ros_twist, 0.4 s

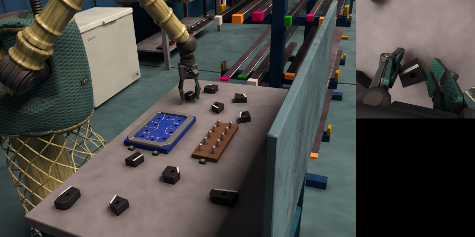R 618 160 37, 0 -1 -100, -92 -40 0, 54. Base. Camera 1035 -1237 687, -29 84 -47, 95 29 -8

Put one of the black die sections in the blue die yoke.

twist: {linear: {x: -0.019, y: -0.218, z: 0.089}, angular: {x: 0.01, y: 0.00, z: 1.15}}
gripper: {position: 0.043}
cmd_vel: {linear: {x: 0.000, y: 0.000}, angular: {z: 0.000}}
